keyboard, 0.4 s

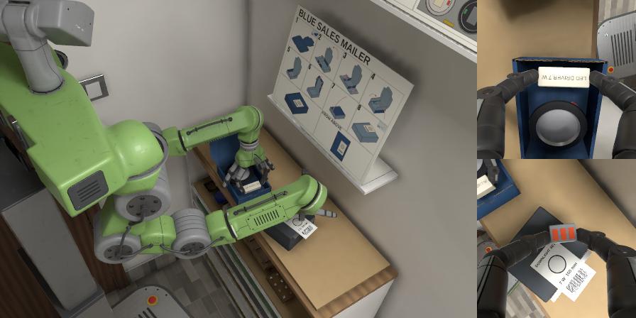R 181 1051 796, 5 87 50, 100 0 -10, 25, tips 17 -12 144, 18 29 150, -18 104 128, -18 -104 128. L 42 1110 950, 6 99 -13, -90 0 -45, 56, tips 19 44 147, 18 -28 148, -18 -91 137, -18 92 138. Base. Camera 2050, 0 73 69, 100 0 0

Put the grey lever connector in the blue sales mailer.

R> f1 w1 x14 L> d1 f1 w1 x15
